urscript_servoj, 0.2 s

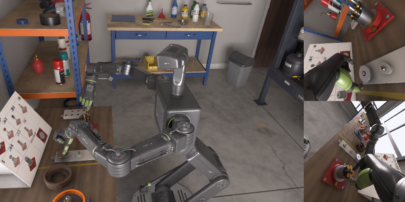R joints 87 58 -69 104 106 -71 -43, 476 -191 158, 24 -3 -97, 10 100 -1, 12, tips 15 28 124, 16 67 126, 6 43 74, -10 41 66, -22 39 60. L joints 88 27 -90 86 71 -48 -14, 606 29 66, 41 15 -90, -33 94 0, 47, tips 15 -5 125, 15 -89 126, 6 -44 75, -10 -40 66, -22 -39 60. Torso joints 358. Base. Camera 370 1039 992, -18 -82 -54, -98 17 6
servoj([1.5125, 1.0061, -1.2051, 1.8159, 1.8467, -1.2466, -0.7483]) # right
rq_move(223) # right
set_thumb([0.015, 0.028, 0.124]) # right
set_index([0.016, 0.067, 0.126]) # right
set_middle([0.006, 0.043, 0.074]) # right
set_ring([-0.010, 0.041, 0.066]) # right
set_little([-0.022, 0.039, 0.060]) # right
servoj([1.5325, 0.4672, -1.5656, 1.4932, 1.2354, -0.8346, -0.2448]) # left
rq_move(131) # left
set_thumb([0.015, -0.005, 0.125]) # left
set_index([0.015, -0.089, 0.126]) # left
set_middle([0.006, -0.044, 0.075]) # left
set_ring([-0.010, -0.040, 0.066]) # left
set_little([-0.022, -0.039, 0.060]) # left
set_torso([0.358])
set_base([0.000, 0.000, 0.0000])

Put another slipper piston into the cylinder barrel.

servoj([1.5125, 1.0052, -1.2048, 1.8077, 1.8524, -1.2543, -0.7528]) # right
set_index([0.015, 0.066, 0.126]) # right
set_middle([0.007, 0.043, 0.073]) # right
set_little([-0.021, 0.039, 0.060]) # right
set_thumb([0.015, -0.004, 0.125]) # left
set_little([-0.021, -0.040, 0.059]) # left
